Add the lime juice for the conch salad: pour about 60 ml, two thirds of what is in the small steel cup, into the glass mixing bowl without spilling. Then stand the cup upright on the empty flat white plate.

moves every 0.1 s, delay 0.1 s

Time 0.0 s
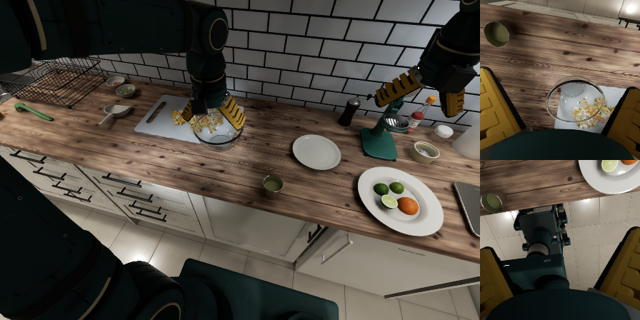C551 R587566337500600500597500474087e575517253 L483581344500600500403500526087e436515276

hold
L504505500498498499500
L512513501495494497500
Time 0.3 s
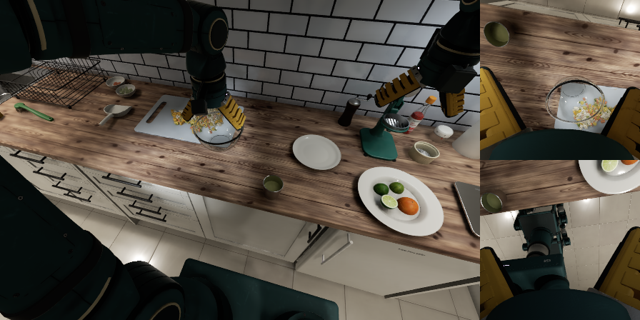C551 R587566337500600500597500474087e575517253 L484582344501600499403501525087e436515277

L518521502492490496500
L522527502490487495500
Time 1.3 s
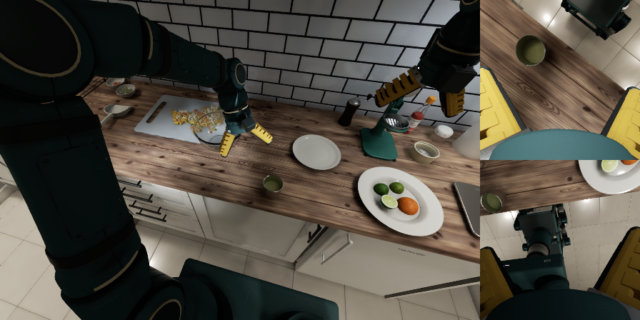C551 R587566337500600500597500474087e575517253 L505609346528590467406519471087e449523302

L516523501489486494500
L516523501489486494500
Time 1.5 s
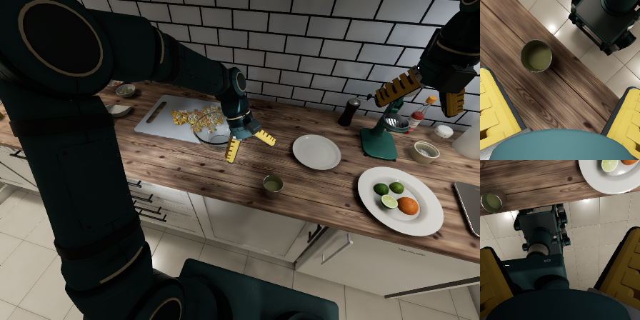C551 R587566337500600500597500474087e575517253 L509614346535586463410520460087e450526307

L514522501489486494500
L514522501489485494500
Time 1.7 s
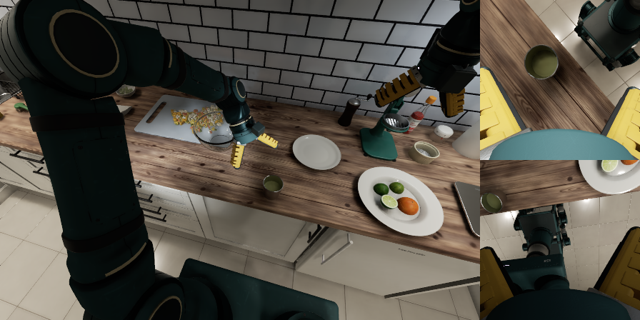C551 R587566337500600500597500474087e575517253 L512619346543581460416520450087e451529311

L513522501489485494500
L512521501489486494500
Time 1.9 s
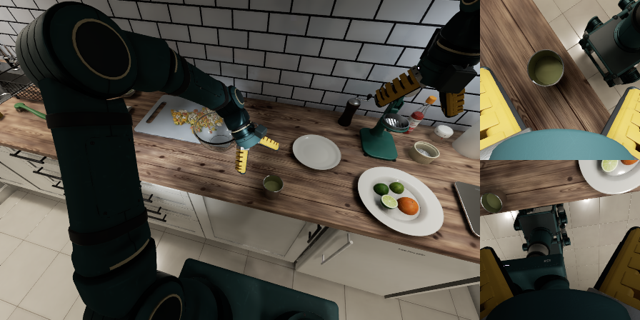C551 R587566337500600500597500474087e575517253 L515623346550576459423518439087e451532315

L511520501489486494500
L510519501489486494500
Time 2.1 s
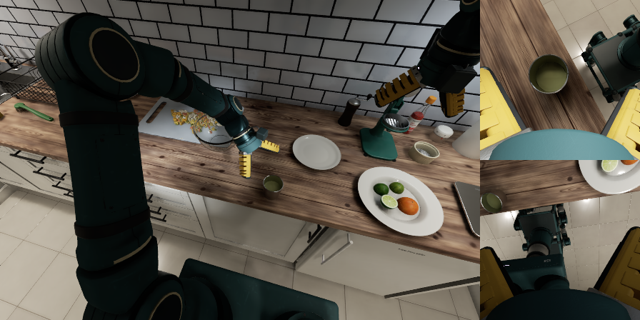C551 R587566337500600500597500474087e575517253 L517628347558570458430516430087e451536319

L509519501489486494500
L508518501489486494500
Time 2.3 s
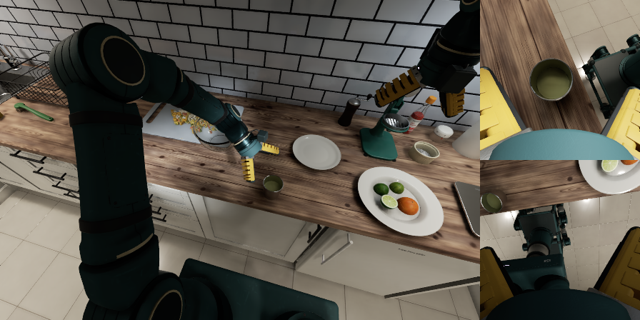C551 R587566337500600500597500474087e575517253 L519632347565564459439513422087e450540322

L508518500489486494500
L507518500489485494500
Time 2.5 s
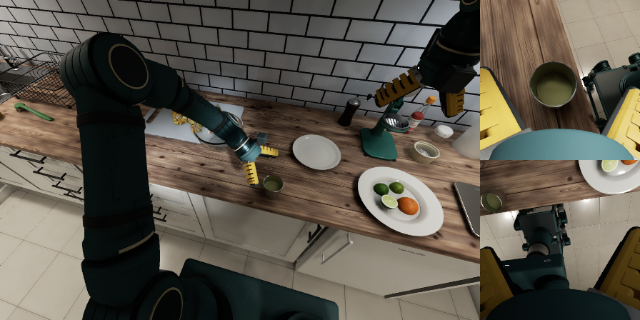C551 R587566337500600500597500474087e575517253 L521636347572558461448508415087e448544326

L505514501490487495500
L503511501492490496500
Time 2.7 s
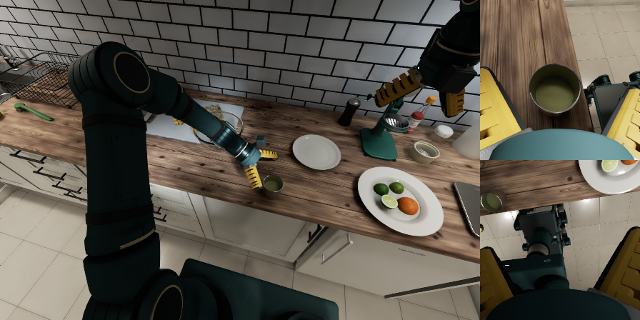C551 R587566337500600500597500474087e575517253 L522639347578552464457503410087e446548328

L502507500495494497500
L501503500498497499500
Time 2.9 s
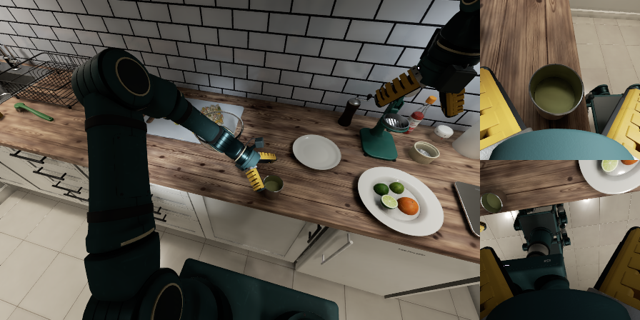C551 R587566337500600500597500474087e575517253 L523641347581549466461500408087e445550330

hold
L500500500
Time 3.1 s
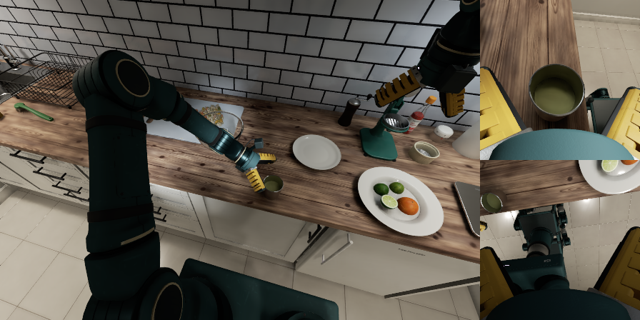C551 R587566337500600500597500474087e575517253 L523641347581549467462500408087e445550330

hold
L501509499
L503523498
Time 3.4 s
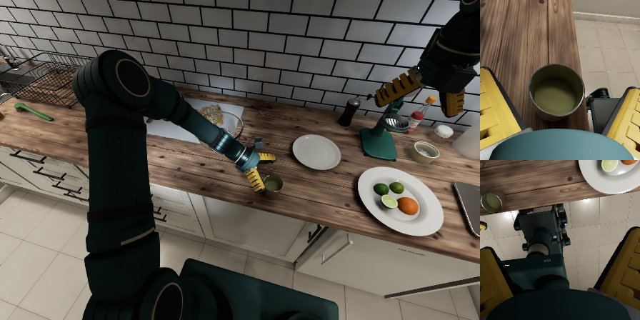C551 R587566337500600500597500474087e575517253 L523641347581549467462500408087e445551330

L505531497
L507531497500500500494
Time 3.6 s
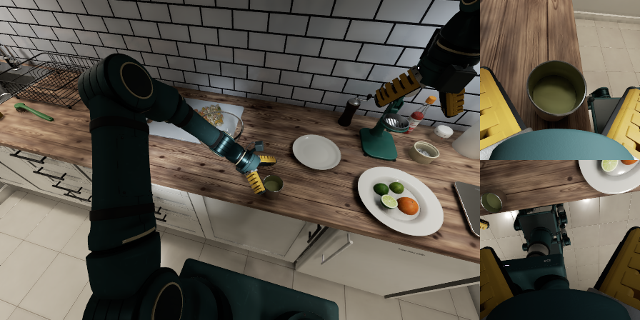C551 R587566337500600500597500474087e575517253 L524647347581549467462500408087e446556334

L508524496
L508517496500500500483
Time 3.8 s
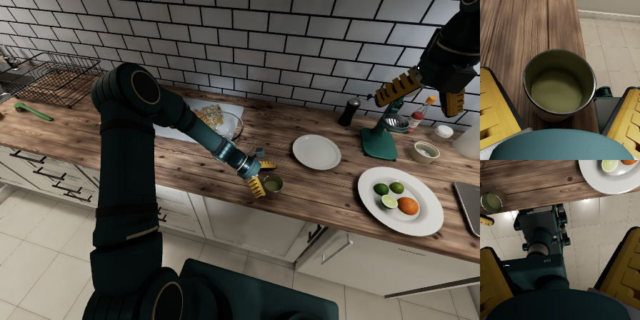C551 R587566337500600500597500474087e575517253 L525653346581548466462500408087e447561336

L506510497
L504505499
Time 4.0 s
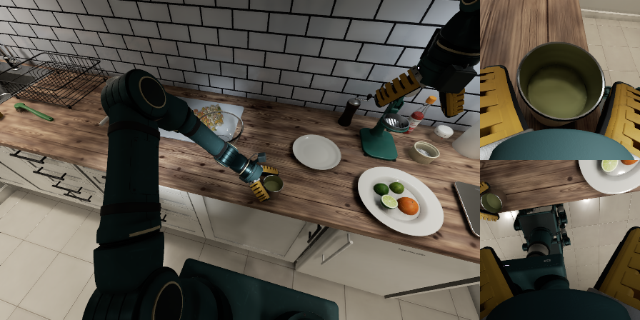C551 R587566337500600500597500474087e575517253 L527656345581548466462500408071e448563337

hold
hold
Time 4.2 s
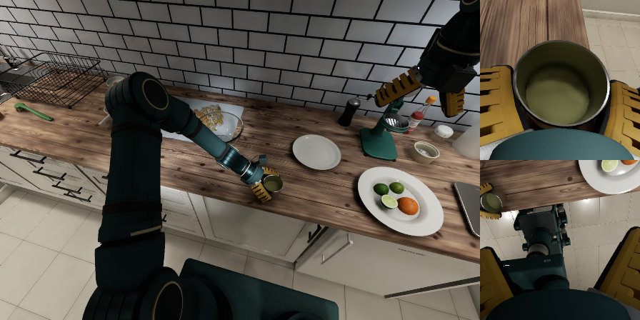C551 R587566337500600500597500474087e575517253 L528657345581548466462500408071e448563338

L500500499500500500492
hold
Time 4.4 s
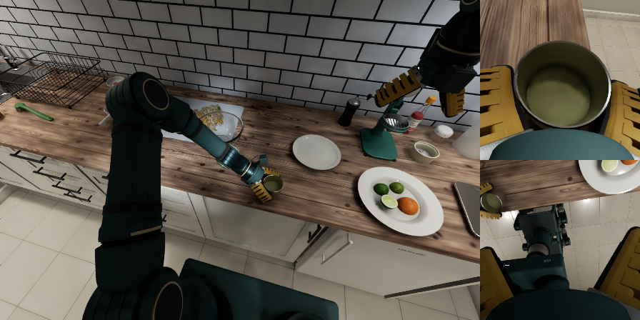C551 R587566337500600500597500474087e575517253 L528657345581548467462500408068e448563338

L500501500
hold
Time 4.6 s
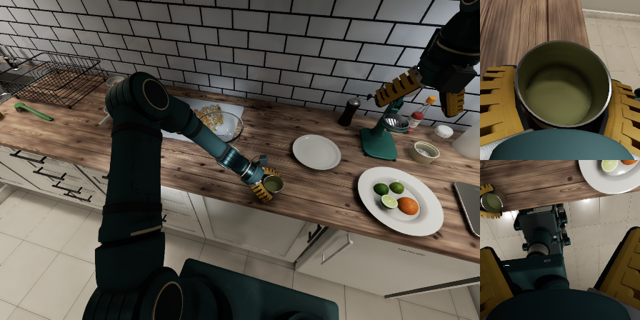C551 R587566337500600500597500474087e575517253 L528657345581548466462500408064e448563338

L500501500500500500490
L500501500500500500490
